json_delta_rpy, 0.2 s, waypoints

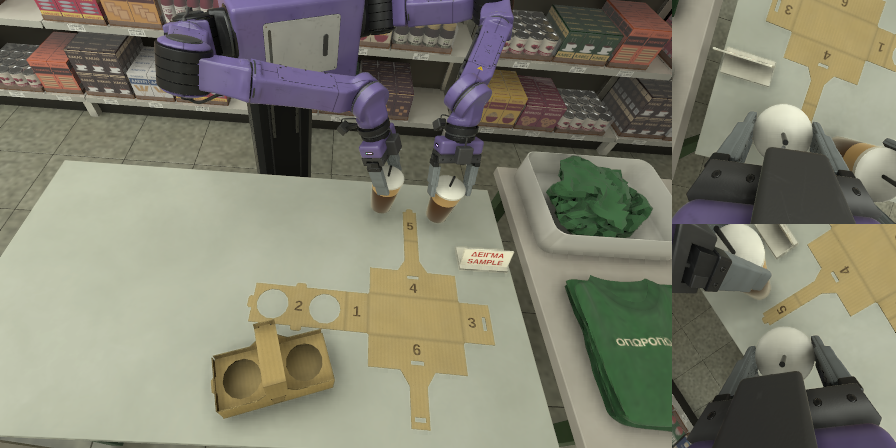R 506 74 141, 32 28 -91, 66 -76 0, 75. L 587 193 140, 40 -14 -91, -33 -94 0, 75. Base. Camera 981 -317 767, -51 28 -81, 40 91 7

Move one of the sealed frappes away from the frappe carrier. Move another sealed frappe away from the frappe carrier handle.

{"right": {"position": {"x": 12.2, "y": -25.2, "z": -0.2}, "rotation": {"roll": 0.0, "pitch": -0.1, "yaw": -0.5}, "grip": 0.73}, "left": {"position": {"x": 12.4, "y": 25.1, "z": -3.2}, "grip": 0.74}}
